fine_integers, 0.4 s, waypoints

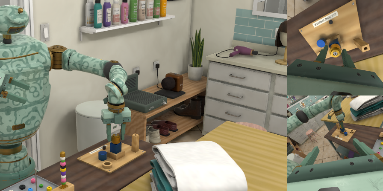R 399 -53 270, 38 82 -43, 88 -47 -12, 110. L 608 238 93, 0 0 -100, 34 94 0, 45. Camera 1917 -621 822, -75 57 -33, 59 80 4
39927,-5272,27042,-19454,-10739,-11368,11000,60792,23835,9268,5410,30921,15,4459

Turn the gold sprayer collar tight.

39898,-5259,27049,-19448,-10738,-11381,11000,60835,23843,9248,2556,31284,21,4459
